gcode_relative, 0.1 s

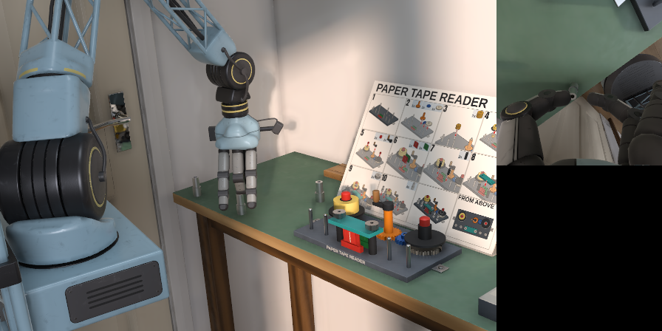R 538 330 68, 1 0 -100, -57 -82 -1, 26, tips 0 -26 158, 30 125 157, 0 23 160, -30 124 157. Base. Camera -125 -1006 621, 43 85 -32, 87 -48 -9

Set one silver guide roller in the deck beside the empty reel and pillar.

G91 G1 X-0.9 Y3.2 Z-1.3 A-0.1 B0.1 C0.4 S26.7
